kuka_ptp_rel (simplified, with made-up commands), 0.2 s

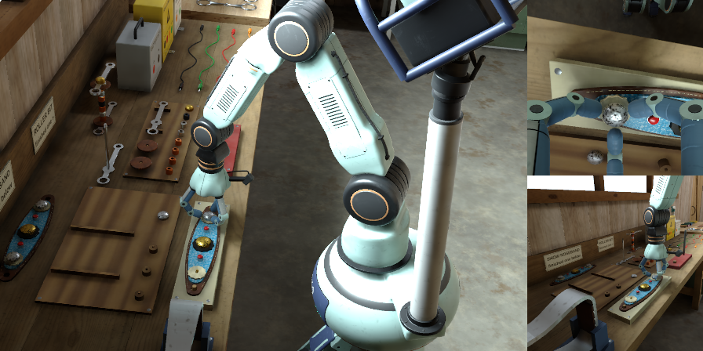R joints 29 19 128 9 26 -96, 312 -183 31, 0 0 -100, 50 87 0, 32, tips 0 -24 132, 21 12 132, -21 12 132. Torso joints 273. Base. Camera 379 1095 1090, -12 -80 -59, -99 9 8

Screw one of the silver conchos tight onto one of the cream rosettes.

PTP_REL {A1 0.01, A2 0.00, A3 -0.01, A4 0.05, A5 0.01, A6 -25.38}
GRIP(31.9)
